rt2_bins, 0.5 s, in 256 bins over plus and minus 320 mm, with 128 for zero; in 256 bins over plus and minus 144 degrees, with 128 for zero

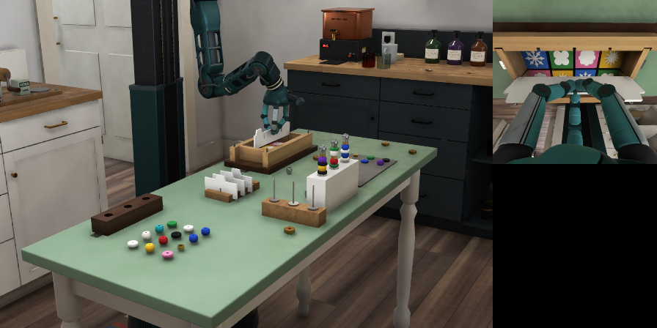R 368 -57 101, -11 1 -99, -70 -71 7, 0, tips 0 -6 151, 6 4 152, -10 6 153. Base. Camera 980 -2064 644, -32 90 -30, 94 33 -2

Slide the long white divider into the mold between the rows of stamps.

0 128 128 124 128 128 128 237 128 128 128 128 128 128 128 128 128 128 128 128
